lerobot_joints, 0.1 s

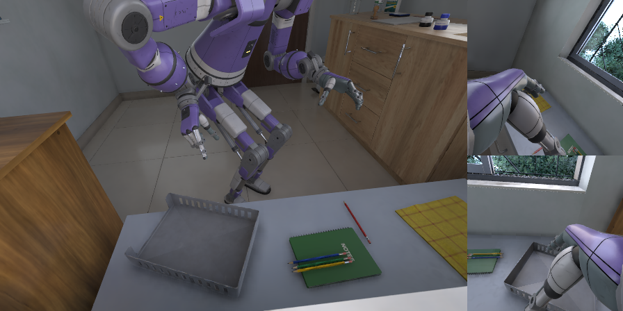R joints -33 96 -43 140 125 95 14, 169 -374 276, 48 17 -86, 45 -89 8, 72, tips 15 -12 123, 16 105 124, 6 44 75, -10 40 67. L joints 11 18 -25 134 -7 -33 81, 407 13 327, 38 -80 -47, -91 -40 -6, 96, tips 15 12 123, 21 -106 124, 4 -106 125, -13 -107 122. Torso joints 247. Camera 617 -750 657, -55 59 -59, 76 65 -7
{"right_j1.pos": -32.9, "right_j2.pos": 95.8, "right_j3.pos": -42.6, "right_j4.pos": 139.5, "right_j5.pos": 124.7, "right_j6.pos": 95.3, "right_j7.pos": 14.4, "right_grip.pos": 75, "right_thumb_x.pos": 15.1, "right_thumb_y.pos": -12.3, "right_thumb_z.pos": 123.0, "right_index_x.pos": 15.6, "right_index_y.pos": 105.5, "right_index_z.pos": 123.8, "right_middle_x.pos": 5.9, "right_middle_y.pos": 43.9, "right_middle_z.pos": 74.9, "right_ring_x.pos": -10.2, "right_ring_y.pos": 39.9, "right_ring_z.pos": 66.5, "left_j1.pos": 10.6, "left_j2.pos": 18.4, "left_j3.pos": -24.5, "left_j4.pos": 134.2, "left_j5.pos": -6.7, "left_j6.pos": -32.6, "left_j7.pos": 80.6, "left_grip.pos": 100, "left_thumb_x.pos": 15.0, "left_thumb_y.pos": 12.0, "left_thumb_z.pos": 123.1, "left_index_x.pos": 21.1, "left_index_y.pos": -105.6, "left_index_z.pos": 124.2, "left_middle_x.pos": 4.0, "left_middle_y.pos": -106.2, "left_middle_z.pos": 125.3, "left_ring_x.pos": -12.6, "left_ring_y.pos": -106.9, "left_ring_z.pos": 121.5, "t1.pos": 246.9}

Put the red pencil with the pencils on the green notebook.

{"right_j1.pos": -27.9, "right_j2.pos": 95.1, "right_j3.pos": -47.4, "right_j4.pos": 139.4, "right_j5.pos": 123.3, "right_j6.pos": 95.6, "right_j7.pos": 14.4, "right_grip.pos": 74, "right_thumb_x.pos": 14.9, "right_thumb_y.pos": -12.0, "right_thumb_z.pos": 123.1, "right_index_x.pos": 15.7, "right_index_y.pos": 105.6, "right_index_z.pos": 124.2, "right_middle_x.pos": 5.9, "right_middle_y.pos": 43.9, "right_middle_z.pos": 74.7, "right_ring_x.pos": -10.2, "right_ring_y.pos": 39.9, "right_ring_z.pos": 66.4, "left_j1.pos": 8.5, "left_j2.pos": 13.6, "left_j3.pos": -21.3, "left_j4.pos": 134.9, "left_j5.pos": -0.4, "left_j6.pos": -31.7, "left_j7.pos": 70.2, "left_grip.pos": 100, "left_thumb_x.pos": 15.0, "left_thumb_y.pos": 12.0, "left_thumb_z.pos": 123.1, "left_index_x.pos": 21.1, "left_index_y.pos": -105.6, "left_index_z.pos": 124.2, "left_middle_x.pos": 3.9, "left_middle_y.pos": -106.2, "left_middle_z.pos": 125.3, "left_ring_x.pos": -12.6, "left_ring_y.pos": -106.9, "left_ring_z.pos": 121.5, "t1.pos": 222.6}
